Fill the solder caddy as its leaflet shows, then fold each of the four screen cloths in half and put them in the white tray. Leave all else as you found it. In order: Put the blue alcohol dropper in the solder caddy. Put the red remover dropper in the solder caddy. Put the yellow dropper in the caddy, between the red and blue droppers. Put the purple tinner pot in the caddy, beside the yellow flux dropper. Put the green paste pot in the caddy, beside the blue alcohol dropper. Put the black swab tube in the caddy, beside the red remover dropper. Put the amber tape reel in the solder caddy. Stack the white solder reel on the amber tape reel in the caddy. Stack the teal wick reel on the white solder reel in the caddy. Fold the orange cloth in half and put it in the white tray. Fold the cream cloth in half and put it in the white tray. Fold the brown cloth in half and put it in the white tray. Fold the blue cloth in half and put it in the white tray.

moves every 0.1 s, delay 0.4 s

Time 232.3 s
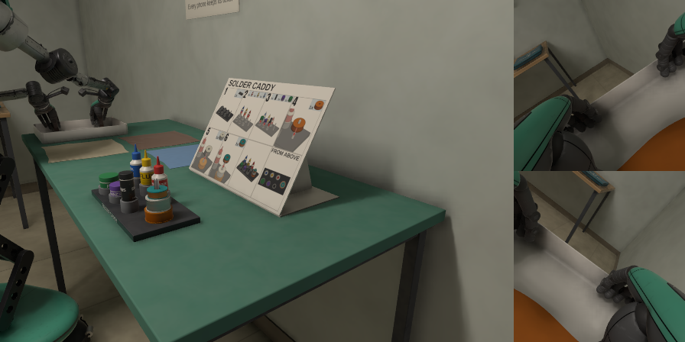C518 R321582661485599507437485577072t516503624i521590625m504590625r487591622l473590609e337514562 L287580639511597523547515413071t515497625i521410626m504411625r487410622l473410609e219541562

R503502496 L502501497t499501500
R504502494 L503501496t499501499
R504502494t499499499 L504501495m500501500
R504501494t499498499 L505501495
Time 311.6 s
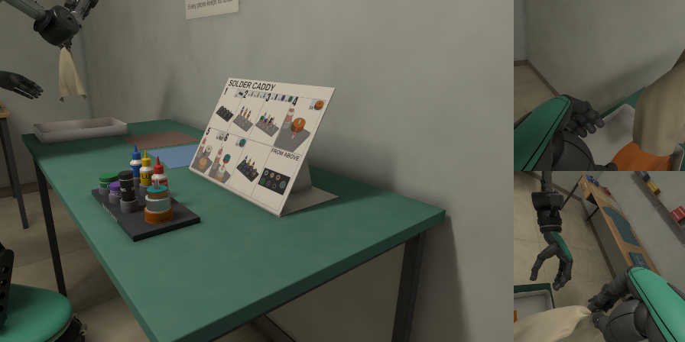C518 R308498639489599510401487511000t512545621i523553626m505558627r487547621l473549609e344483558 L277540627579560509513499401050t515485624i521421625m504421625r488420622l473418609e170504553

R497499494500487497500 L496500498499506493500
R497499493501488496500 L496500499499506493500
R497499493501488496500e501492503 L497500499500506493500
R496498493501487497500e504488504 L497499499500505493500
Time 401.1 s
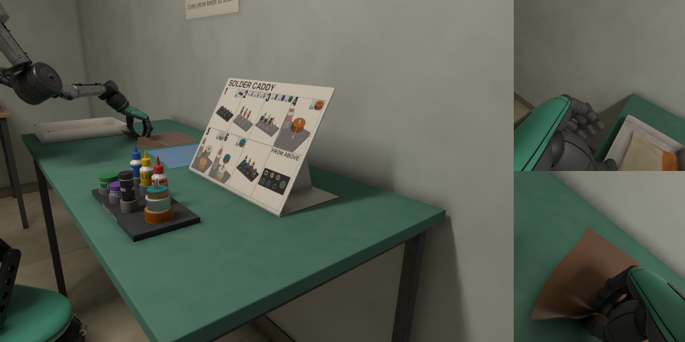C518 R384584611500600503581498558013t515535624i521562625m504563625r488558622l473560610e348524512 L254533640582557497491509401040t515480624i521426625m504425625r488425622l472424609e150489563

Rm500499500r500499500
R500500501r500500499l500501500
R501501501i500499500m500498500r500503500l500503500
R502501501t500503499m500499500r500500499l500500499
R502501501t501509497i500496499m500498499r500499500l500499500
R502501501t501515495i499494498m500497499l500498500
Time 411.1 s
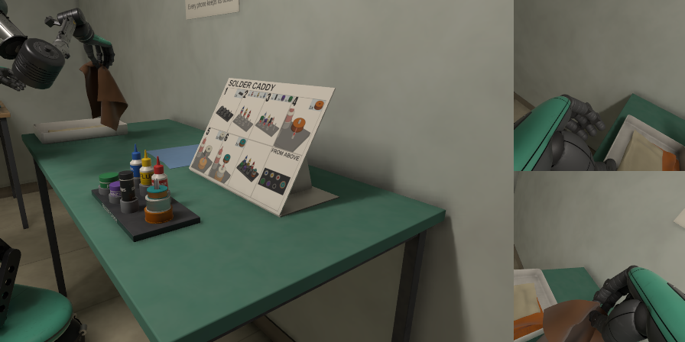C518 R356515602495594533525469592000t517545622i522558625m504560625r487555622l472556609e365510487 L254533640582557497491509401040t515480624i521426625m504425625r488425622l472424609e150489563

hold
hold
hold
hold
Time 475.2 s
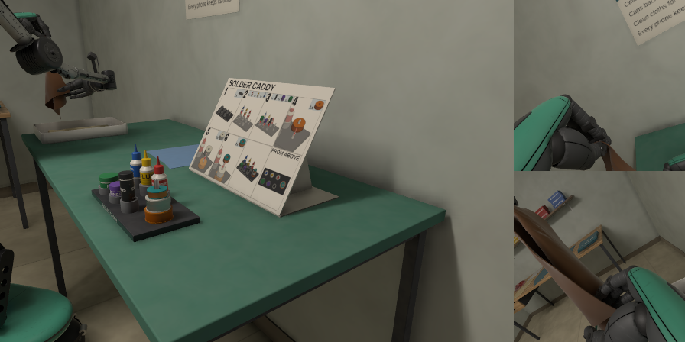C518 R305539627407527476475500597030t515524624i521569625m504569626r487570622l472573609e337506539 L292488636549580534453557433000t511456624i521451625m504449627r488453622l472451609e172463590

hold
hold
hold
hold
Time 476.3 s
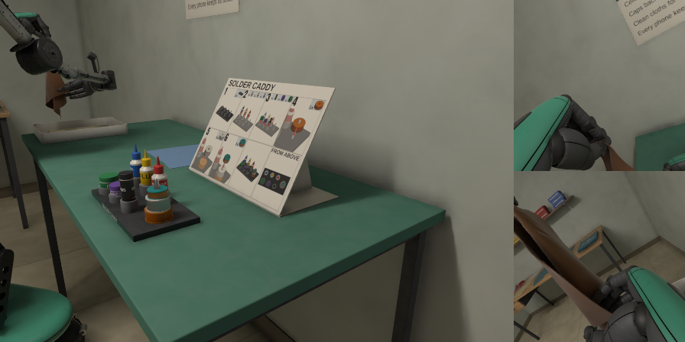C518 R305539627407527476475500597030t515524624i521569625m504569626r487570622l472573609e337506539 L292488636549580534453557433000t511456624i521451625m504449627r488453622l472451609e172463590

hold
hold
hold
hold
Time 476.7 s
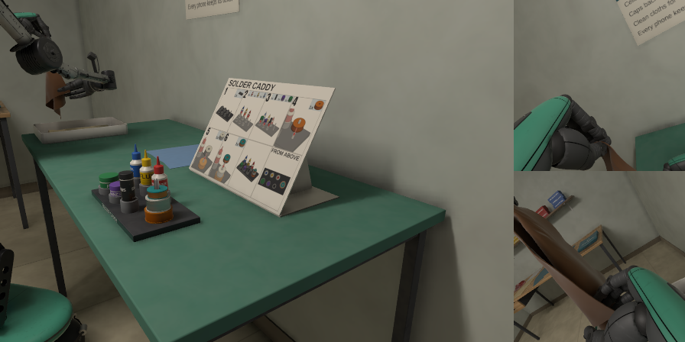C518 R305539627407527476475500597030t515524624i521569625m504569626r487570622l472573609e337506539 L292488636549580534453557433000t511456624i521451625m504449627r488453622l472451609e172463590

hold
hold
hold
hold
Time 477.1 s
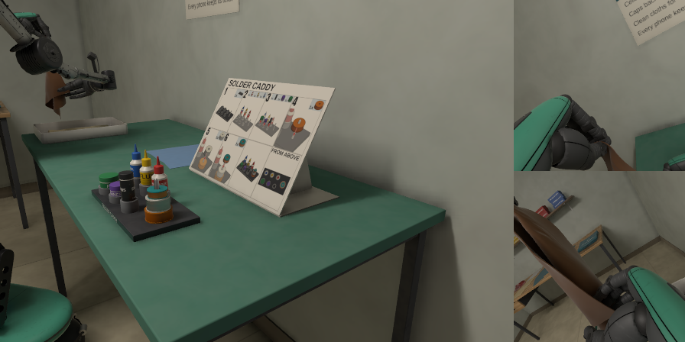C518 R305539627407527476475500597030t515524624i521569625m504569626r487570622l472573609e337506539 L292488636549580534453557433000t511456624i521451625m504449627r488453622l472451609e172463590

hold
hold
hold
hold
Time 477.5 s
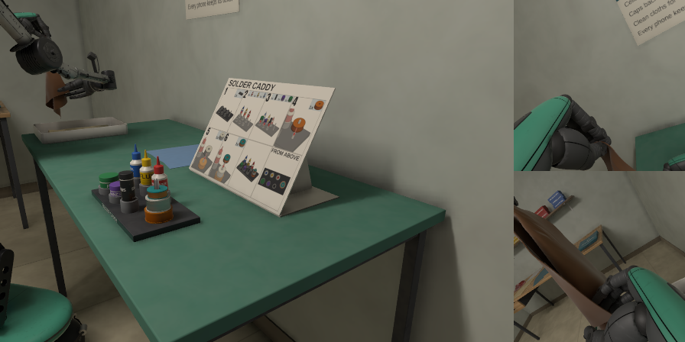C518 R305539627407527476475500597030t515524624i521569625m504569626r487570622l472573609e337506539 L292488636549580534453557433000t511456624i521451625m504449627r488453622l472451609e172463590

hold
hold
hold
hold
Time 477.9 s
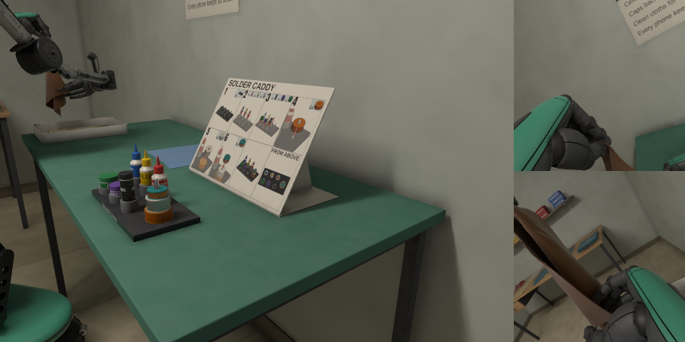C518 R305539627407527476475500597030t515524624i521569625m504569626r487570622l472573609e337506539 L292488636549580534453557433000t511456624i521451625m504449627r488453622l472451609e172463590

hold
hold
hold
hold
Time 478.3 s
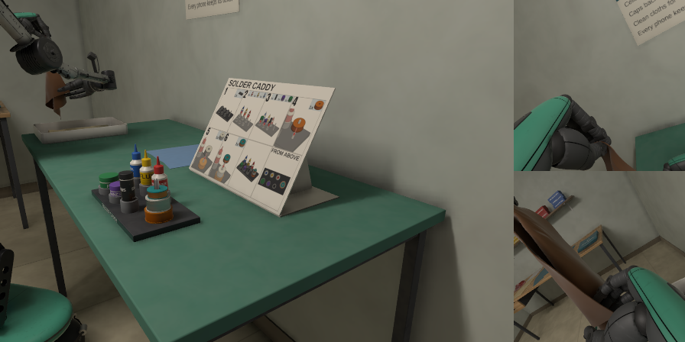C518 R305539627407527476475500597030t515524624i521569625m504569626r487570622l472573609e337506539 L292488636549580534453557433000t511456624i521451625m504449627r488453622l472451609e172463590

hold
hold
hold
hold
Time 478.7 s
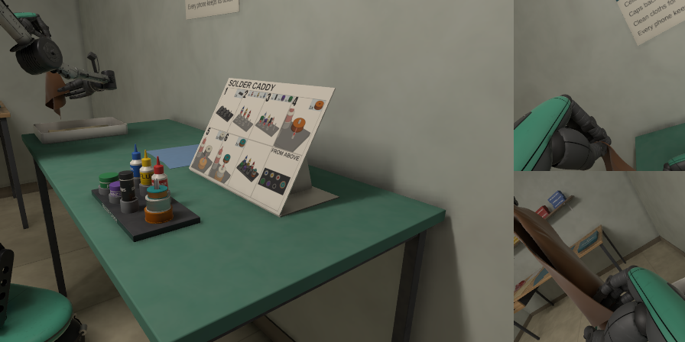C518 R305539627407527476475500597030t515524624i521569625m504569626r487570622l472573609e337506539 L292488636549580534453557433000t511456624i521451625m504449627r488453622l472451609e172463590

hold
hold
hold
hold
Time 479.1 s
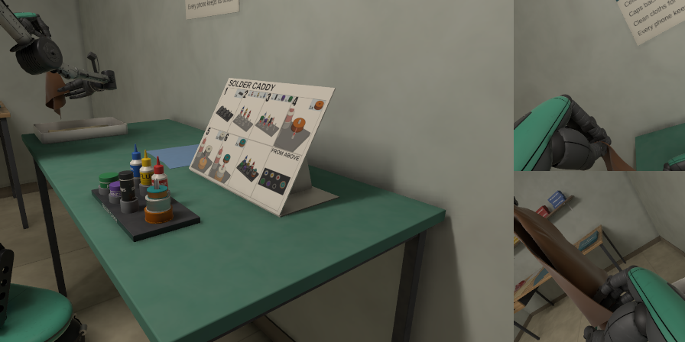C518 R305539627407527476475500597030t515524624i521569625m504569626r487570622l472573609e337506539 L292488636549580534453557433000t511456624i521451625m504449627r488453622l472451609e172463590

hold
hold
hold
hold
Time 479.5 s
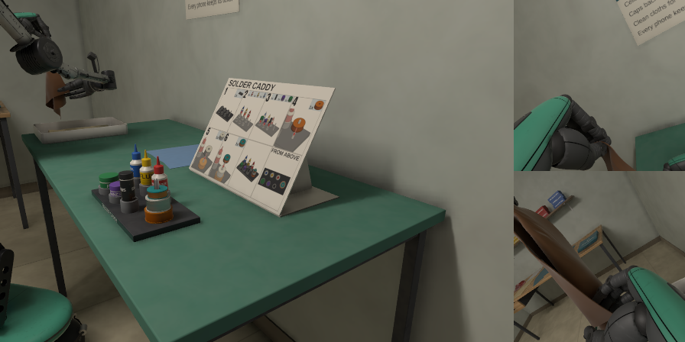C518 R305539627407527476475500597030t515524624i521569625m504569626r487570622l472573609e337506539 L292488636549580534453557433000t511456624i521451625m504449627r488453622l472451609e172463590

hold
hold
hold
hold
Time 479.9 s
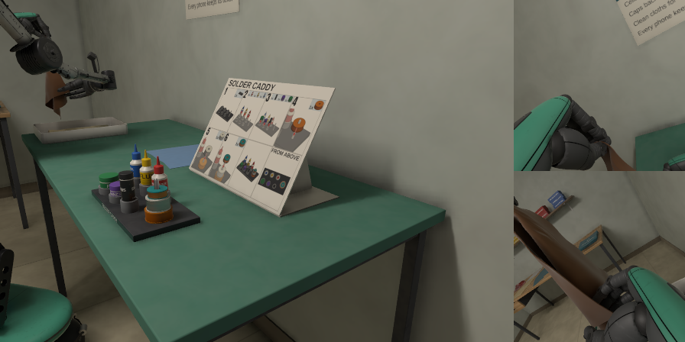C518 R305539627407527476475500597030t515524624i521569625m504569626r487570622l472573609e337506539 L292488636549580534453557433000t511456624i521451625m504449627r488453622l472451609e172463590

hold
hold
hold
hold
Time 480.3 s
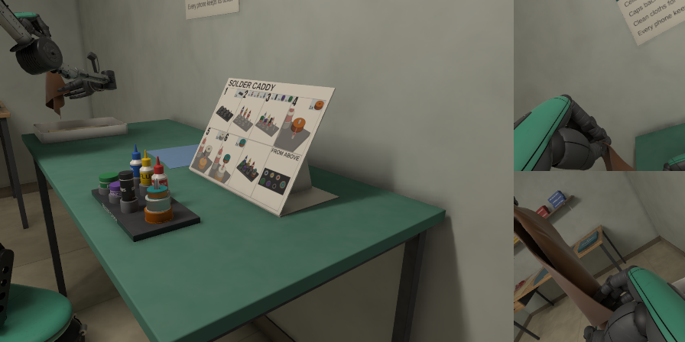C518 R305539627407527476475500597030t515524624i521569625m504569626r487570622l472573609e337506539 L292488636549580534453557433000t511456624i521451625m504449627r488453622l472451609e172463590

hold
hold
hold
hold
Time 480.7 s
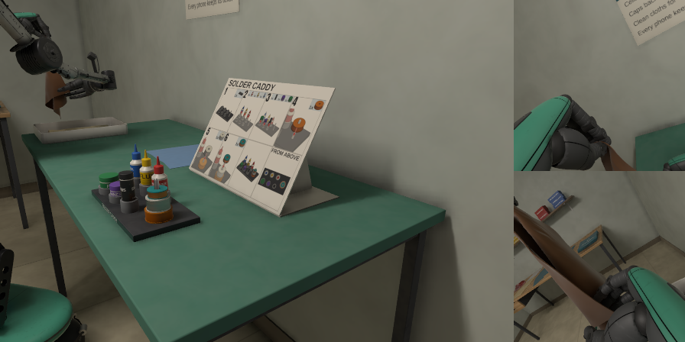C518 R305539627407527476475500597030t515524624i521569625m504569626r487570622l472573609e337506539 L292488636549580534453557433000t511456624i521451625m504449627r488453622l472451609e172463590

hold
hold
hold
hold
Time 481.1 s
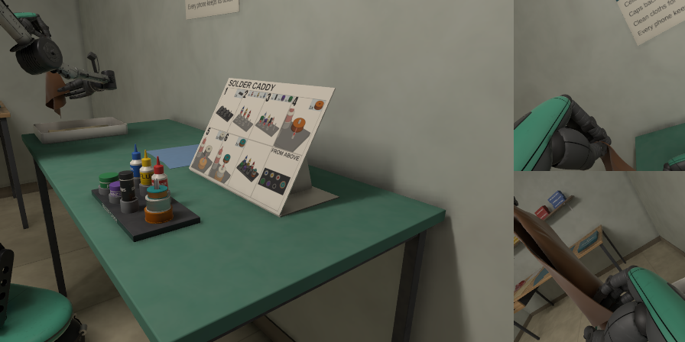C518 R305539627407527476475500597030t515524624i521569625m504569626r487570622l472573609e337506539 L292488636549580534453557433000t511456624i521451625m504449627r488453622l472451609e172463590

hold
hold
hold
hold
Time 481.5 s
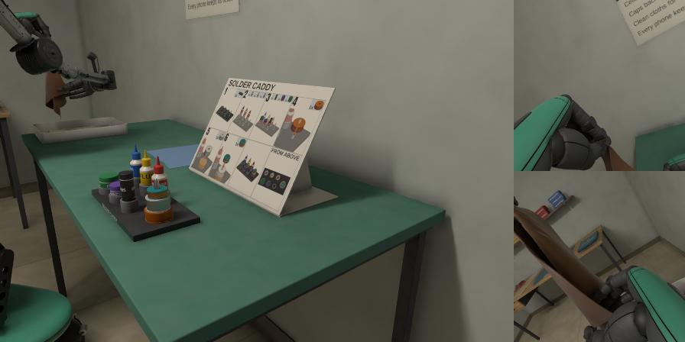C518 R305539627407527476475500597030t515524624i521569625m504569626r487570622l472573609e337506539 L292488636549580534453557433000t511456624i521451625m504449627r488453622l472451609e172463590

hold
hold
hold
hold
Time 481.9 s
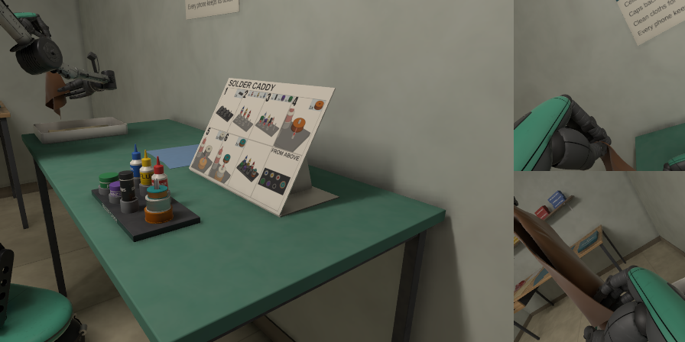C518 R305539627407527476475500597030t515524624i521569625m504569626r487570622l472573609e337506539 L292488636549580534453557433000t511456624i521451625m504449627r488453622l472451609e172463590

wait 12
Rt500504500i500495500m500495500r500495500l500495500
Rm500494500r500494500
Rt500504500i500494500m500494500r500494500l500495500
Rt500504500i500494500m500494500r500494500l501494500
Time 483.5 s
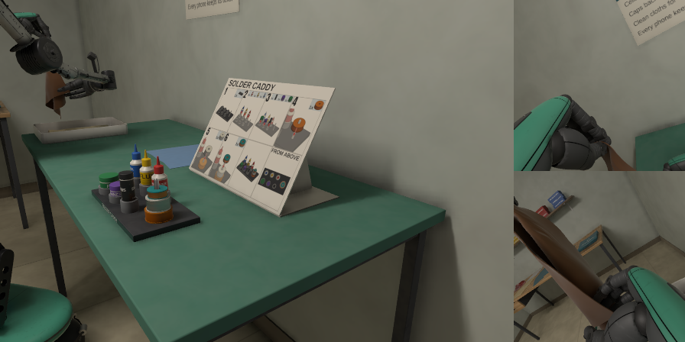C518 R305539627407527476475500597030t515524624i521569625m504569626r487570622l472573609e337506539 L292488636549580534453557433000t511456624i521451625m504449627r488453622l472451609e172463590

Ri500494500m500494500r500494500l500494500
Rt500503501i500494500m500494500r500494499l500494500
Rt500504500i500494499m500494499r500494499l500494500
Rt500505500i500494500m500494500r500494500l500494500
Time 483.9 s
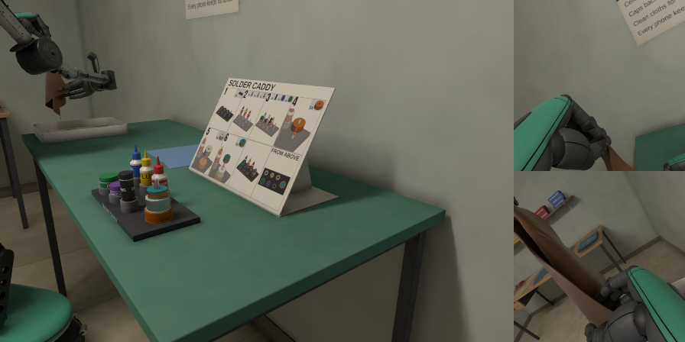C518 R305539627407527476475500597021t515528624i521564626m504564626r487565622l472568609e337506539 L292488636549580534453557433000t511456624i521451625m504449627r488453622l472451609e172463590

Rt500506500i500495500m500494500l500494500
Rt500505500i500495500m500495500r500495500l500494500
Rt500505500i500494499m500494500r500494500l501494500
Rt500506500i500494499m500495500r500494500l501494500
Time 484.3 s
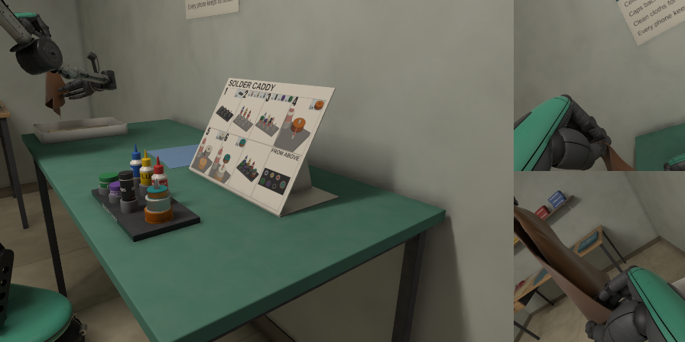C518 R305539627407527476475500597010t515532625i521557625m504557626r487557621l472560609e337506539 L292488636549580534453557433000t511456624i521451625m504449627r488453622l472451609e172463590

Rt500507500
Rt500509499
Rt501515495i499492497m501496498
Rt502528488i498484494m501493496
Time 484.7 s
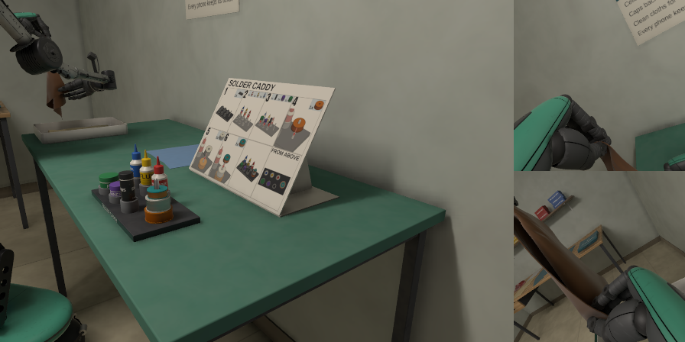C518 R305539627407527476475500597000t515537625i521551626m504549626r487550622l472552610e337506539 L292488636549580534453557433000t511456624i521451625m504449627r488453622l472451609e172463590

Rt504539479i497478489m501489493
hold
Rm501490494
hold
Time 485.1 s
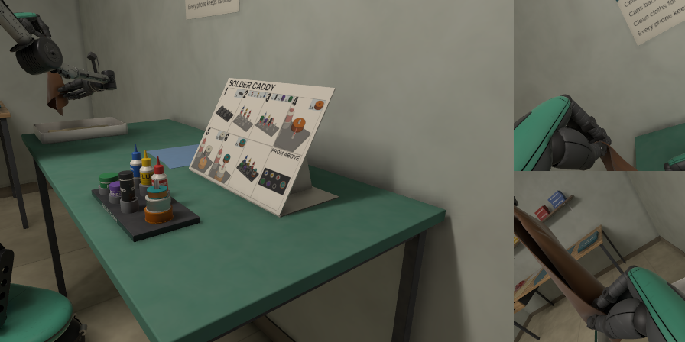C518 R305539627407527476475500597000t516538626i522550626m504547626r487547622l473549610e337506539 L292488636549580534453557433000t511456624i521451625m504449627r488453622l472451609e172463590

hold
hold
hold
hold
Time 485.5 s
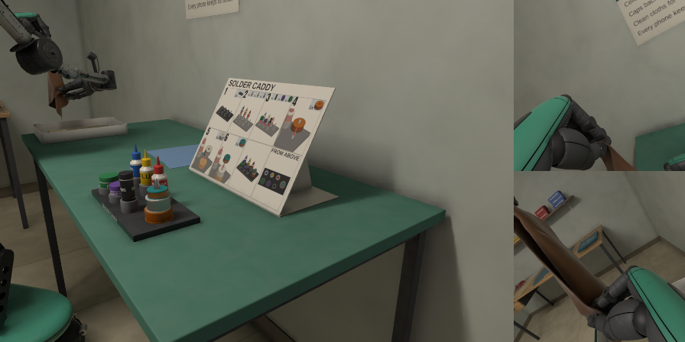C518 R305539627407527476475500597000t515541625i521550626m504547625r487547622l473549610e337506539 L293488636549580534453557433000t511456624i521451625m504449627r488453622l472451609e172463590

hold
hold
hold
hold
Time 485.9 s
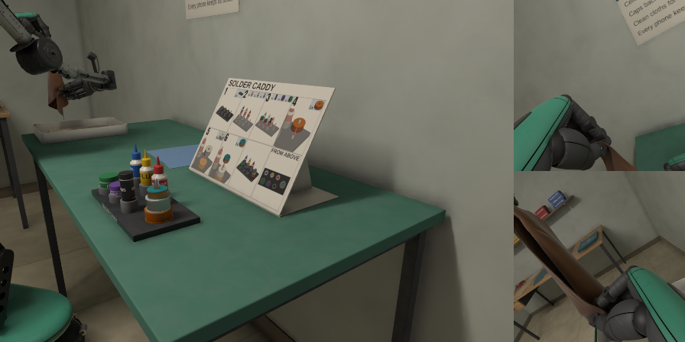C518 R305539627407527476475500597000t514542625i521551626m503547625r487547622l473549610e337506539 L292488636549580534453557433000t511456624i521451625m504449627r488453622l472451609e173463590

hold
hold
hold
hold
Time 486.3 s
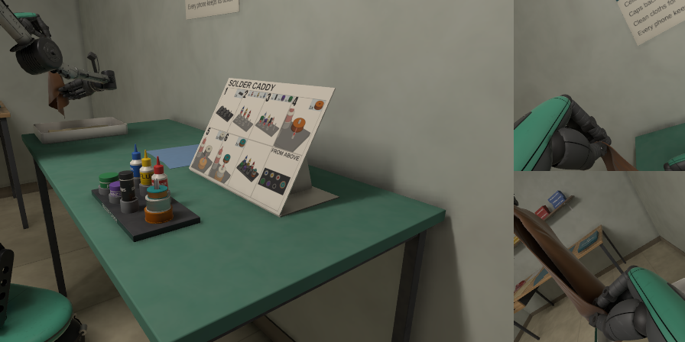C518 R305539627407527476475500597000t514542625i521551626m503547625r487547622l473549610e337506539 L292488636549580534453557433000t511456624i521451625m504449627r488453622l472451609e173463590

hold
hold
hold
hold
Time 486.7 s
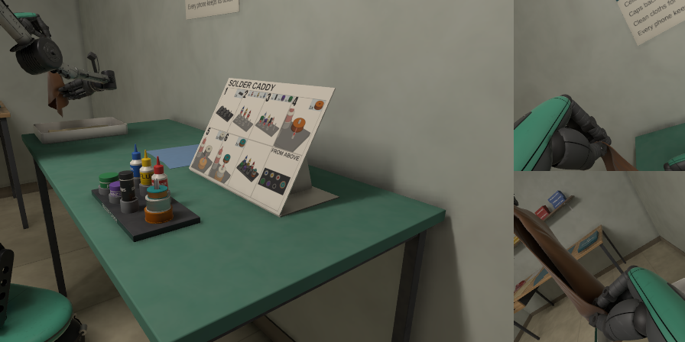C518 R305539627407527476475500597000t514542625i521551626m503547625r487547622l473549610e337506539 L292488636549580534453557433000t511456624i521451625m504449627r488453622l472451609e173463590

hold
hold
hold
hold
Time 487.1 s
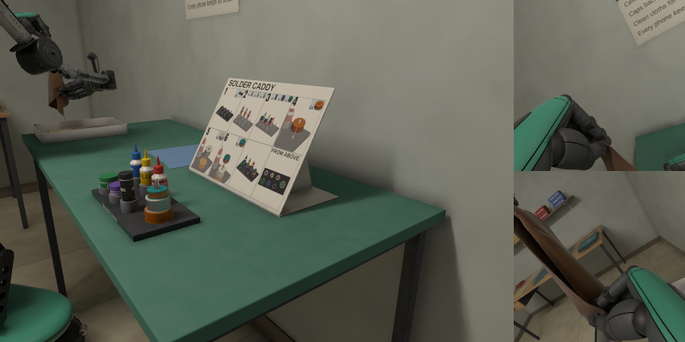C518 R305539627407527476475500597000t514542625i521551626m503547625r487547622l473549610e337506539 L292488636549580534453557433000t511456624i521451625m504449627r488453622l472451609e173463590

hold
hold
hold
hold
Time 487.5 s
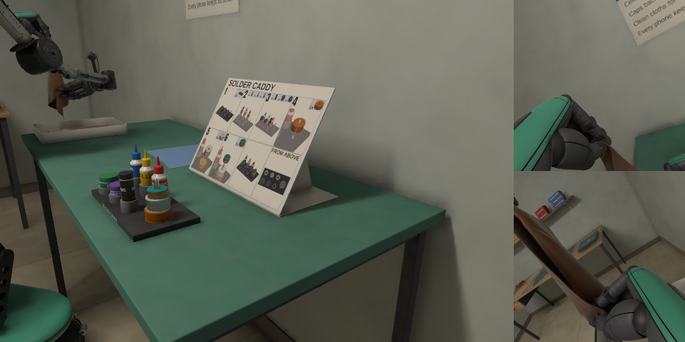C518 R305539627407527476475500597000t514542625i521551626m503547625r487547622l473549610e337506539 L292488636549580534453557433000t511456624i521451625m504449627r488453622l472451609e173463590

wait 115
R501499500500500499500 L500500499
R503498500501500498500 L500500499500499500500
R506496500502499497500 L500501498499497500500
R509493501504499495500 L500501497499495500500
R513490502505499494500 L500502496500494500500
R515490502506499493500 L501503496500492500500
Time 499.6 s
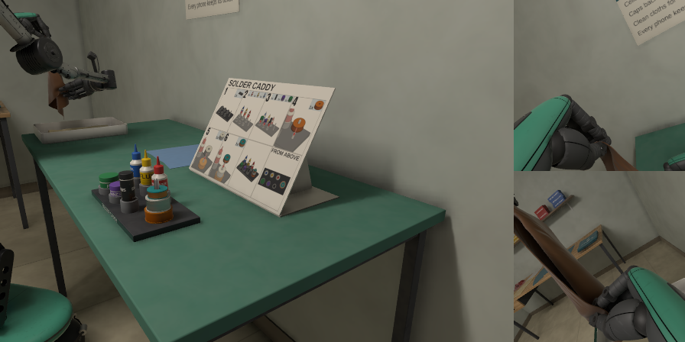C518 R306539627407529476474500597000t514542624i521551626m503547625r487547622l473549610e338506538 L292488636549580534453557433000t511456624i521451625m504449627r488453622l472451609e173464590

R516489502507498491500 L501504495499491500500
R516488503507498490500 L501504495499491499500e510506503
R516487503507498491500 L500504495499490500500e511505504
R516487503508499491500 L501504495499490500500
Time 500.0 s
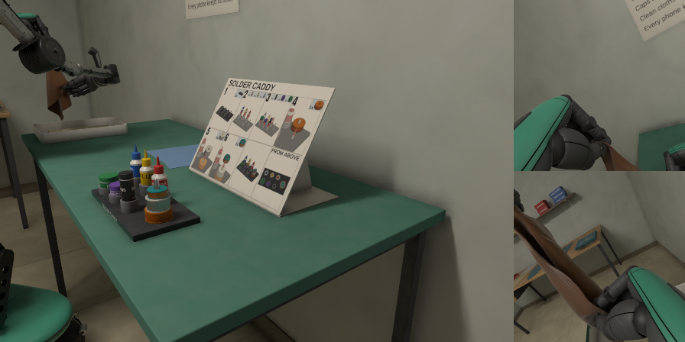C518 R310536628410537476473496596000t514542624i521551626m503547625r487547622l473549610e340505538 L292489635547580537458557429000t511456624i521451625m504450627r488453622l472451609e174465591

R515488504508499491500 L501505494499491501500
R514488504508499491500 L501505494499491501500
R512488504508499491500 L501505495499490501500
R512489504508499491500 L502505495499490500500
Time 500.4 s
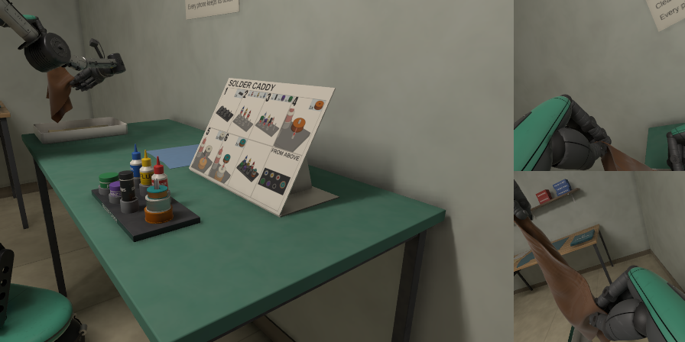C518 R318531629418553479469489594000t515543624i521551626m503547625r487547622l473549610e345503538 L292491633541581542471556422000t511456623i521451625m504450627r488453622l472451609e179469592

R511489505508499491500 L502505494499491500500
R510488506507500491500 L502506494499491501500
R508489506508500491500 L501505495499490501500
R508489506508500491500 L501506495499490501500e519505502
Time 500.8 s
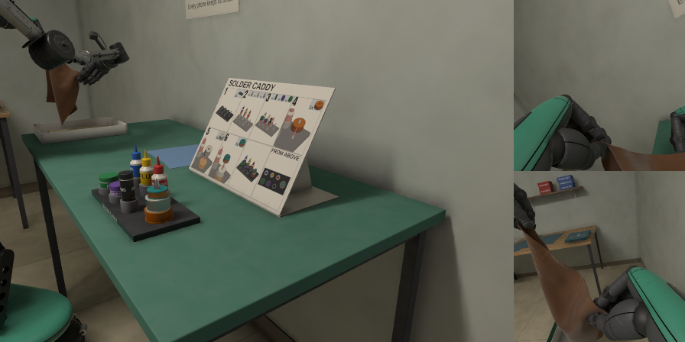C518 R323527631425564484466483593000t515543624i521551626m503547625r487547622l473549610e348501537 L293493631535582546480554419000t511456623i521451625m504449627r488453622l472451609e184472593

R508489506508500491500 L502506494499490501500e519504502
R508489506509499492500 L503506494499490501500
R507490505510499492500 L503507494499491501500
R507491505510500492500 L502507494499491502500
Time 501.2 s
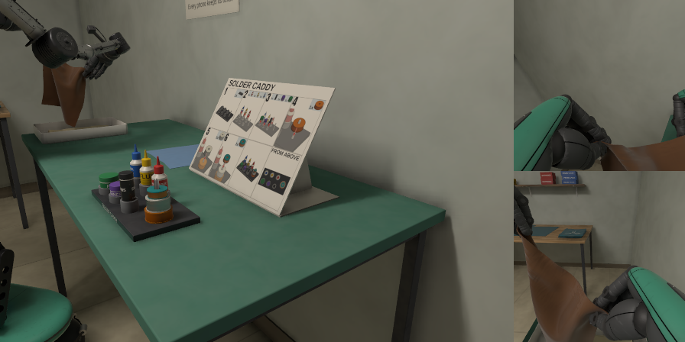C518 R329523634436577493463477590000t515543624i521551626m503547625r487547622l473549610e351499537 L293496629527583549493553415000t511456623i521451625m504449627r488453622l472451609e193476594

R506490506509500493500 L502506494498491502500
R506490506509499493500 L502507494498490501500
R506490506510499493500 L503508494498490501500
R505491506510500493500 L503508494498491502500
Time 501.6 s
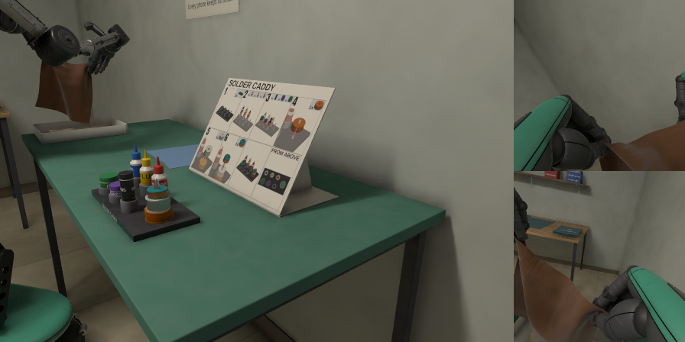C518 R332519637446584504458470586000t515543624i521551626m503547625r487547622l473549610e353498536 L294499627519584551504551414000t511455623i521451625m504449627r488453622l472451609e201478594

R504492506510500493500 L503507494498491502500
R504492506510500493500e504500496 L503507494498491502500
R503492505510499494500 L505506494498492501500e519521486
R503492505509499495500 L504507495498492501500e518536473
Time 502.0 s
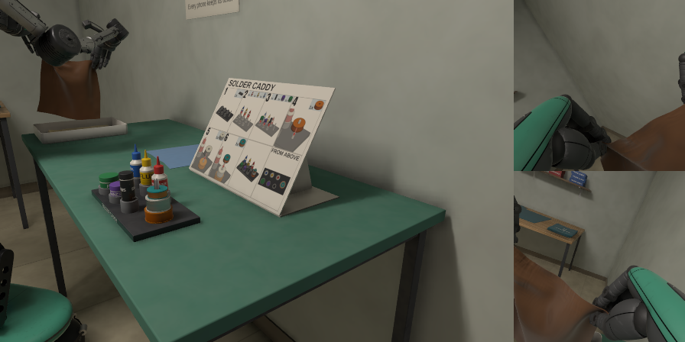C518 R335515641455588515454463581000t515544624i521551626m503547625r487547622l473549610e354498536 L294503624510586550515549414000t511455623i521451625m504449627r488453622l472451609e209482592

R502493505508500496500t505533482 L501507496499492502500e515534472
R501494504507500496500 L500505497499494502500e512522479
R500497503504500497500 L500504498499496501500e508513487
R500498502502500498500 L500502499e505507492
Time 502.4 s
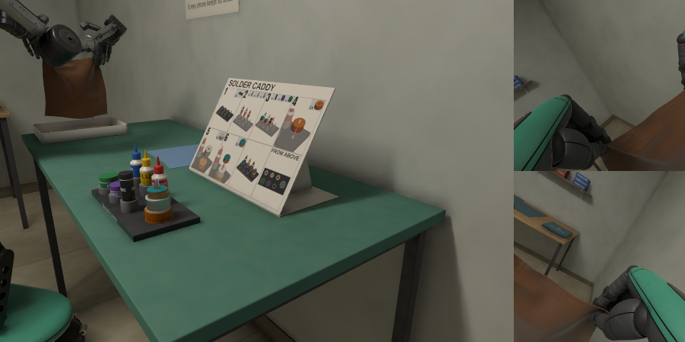C518 R337512644464589528450456575000t515544624i521551626m503547625r487547622l473549610e355498535 L296506621502588548525546415000t511455623i521450625m504449627r488453622l472451609e217490586

L500501499501499500500
R500500500501500500500
hold
hold
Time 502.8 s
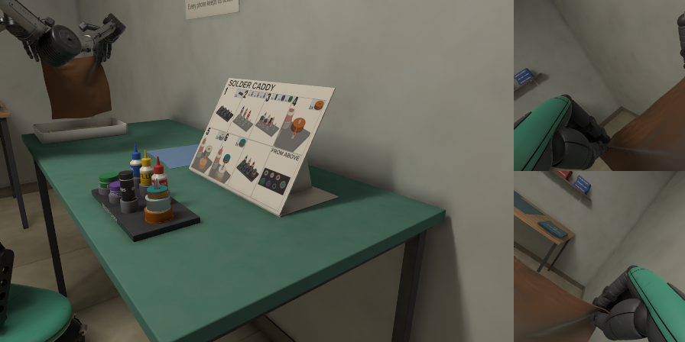C518 R338510645467589533448454572000t515544624i521551626m502547625r487547622l473549610e355499534 L296508620498588547529545416000t511455623i521450625m504449627r488453622l472451609e221496580

hold
hold
hold
hold
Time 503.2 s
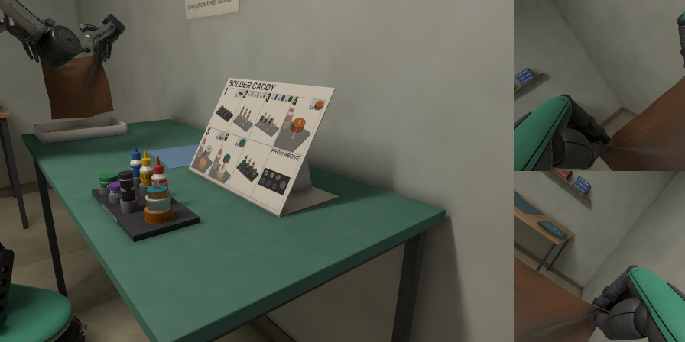C518 R338510645468588534448453571000t515544624i521551626m502547625r487547622l473549610e355499534 L296508620497588548530546416000t511455623i521450625m504449627r488453622l472451609e221497579

hold
hold
hold
hold
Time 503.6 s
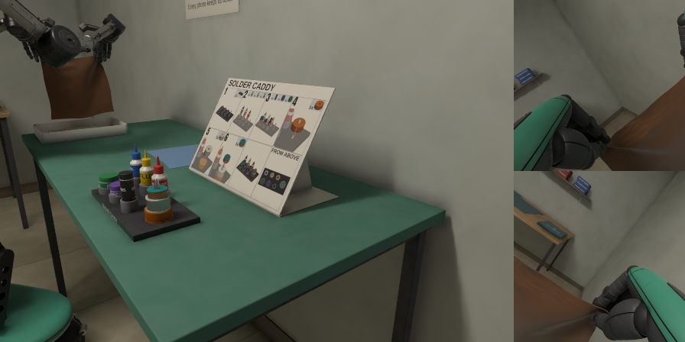C518 R338510645468588534448453571000t515544624i521551626m502547625r487547622l473549610e355499534 L296508620497588548530546416000t511455623i521450625m504449627r488453622l472451609e221497579

hold
hold
R500501500 L500501500e502507494
R500507500e500507500 L501506500e505524480
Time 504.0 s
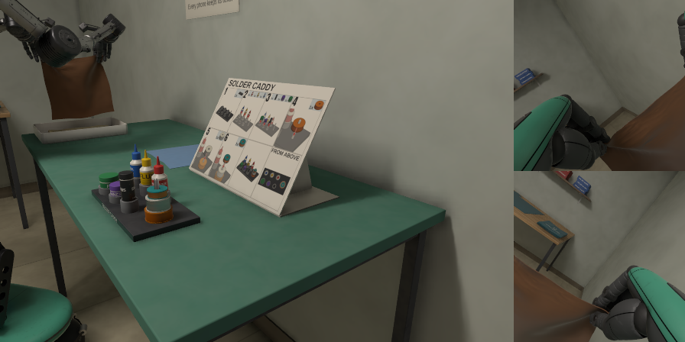C518 R338510645468588534448453571000t515544624i521551626m502547625r487547622l473549610e355499534 L296508620497588548530546416000t511455623i521450625m504449627r488453622l472451609e221497579

R499515500e500516500 L500515499e508541467
R499522499e499522500 L500522499500500500500e510548461
R500523499e499524500 L500524500e512545461
R501519500e500522501 L500519500e513539463
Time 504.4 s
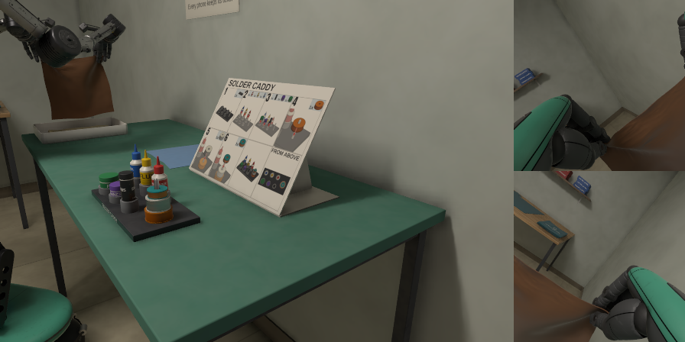C518 R338511645468588534448453571000t515544624i521551626m502547625r487547622l473549610e355500534 L296509620498588547530546416000t511455623i521450625m504449627r488453622l472451609e222501575

R500512500e501516502 L500512500e515530465
R500503500 Le513516472
R500497500 L499498500
hold
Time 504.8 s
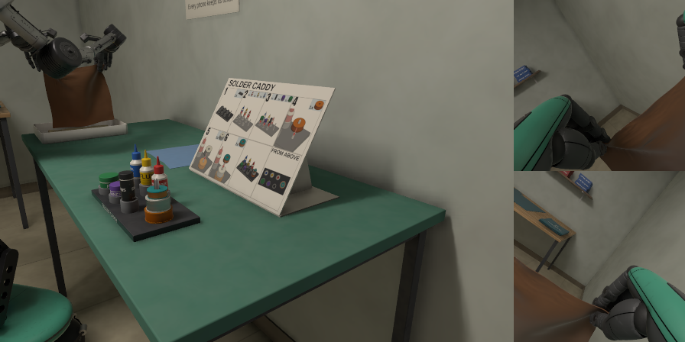C518 R338520645468588534448453571000t515544624i521551626m502547625r487547622l473549610e354507534 L296518620497588547529545416000t511455623i521450625m504449627r488453622l472451609e225516563

hold
hold
hold
hold
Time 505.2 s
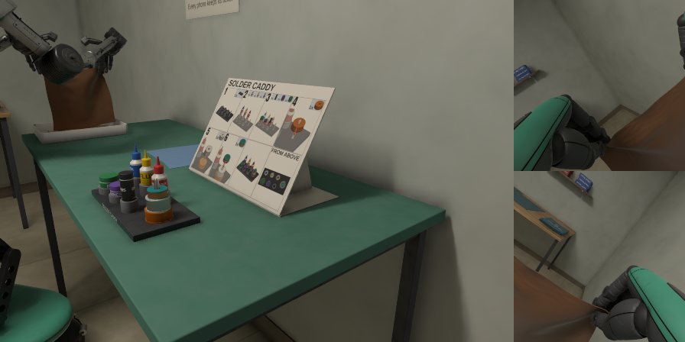C518 R338522645468588534448453571000t515544624i521551626m502547625r487547622l473549610e355511534 L296520620498588547529546416000t511455623i521450625m504449627r488453622l472451609e230524552

hold
hold
hold
hold
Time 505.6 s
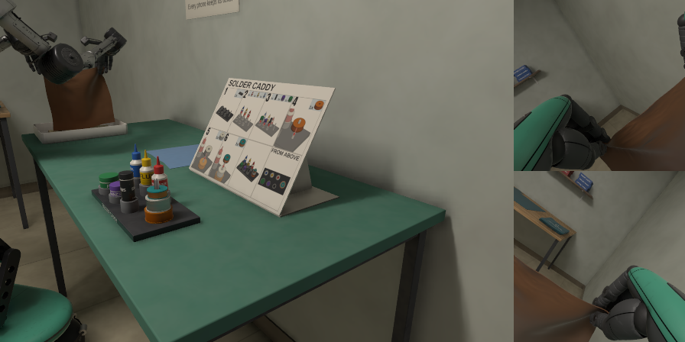C518 R338522645468588534448453571000t515544624i521551626m502547625r487547622l473549610e355511534 L296520620498588547529546416000t511455623i521450625m504449627r488453622l472451609e230524552

hold
hold
hold
hold
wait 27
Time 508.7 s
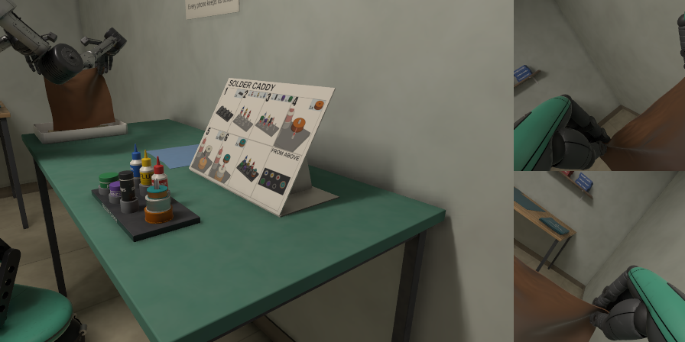C518 R338522645468588534448453571000t515544624i521551626m502547625r487547622l473549610e355511534 L296520620498588547529546416000t511455623i521450625m504449627r488453622l472451609e230524552

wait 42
R501501499 L501499498500499500500
R502501498500499500500 L502498496e502498504
R503501497500498500500 L504498493500498500500e502497506
R504501497500497500500 L504498491500497500500e504496506
R505502496500497500500 L505498489500496500500e506496505
R505502496500497500500 L505499490500496500500e507496504
R503502496499497500500 L504499492e505496505
R501500498 L503498495500499500500e502497506
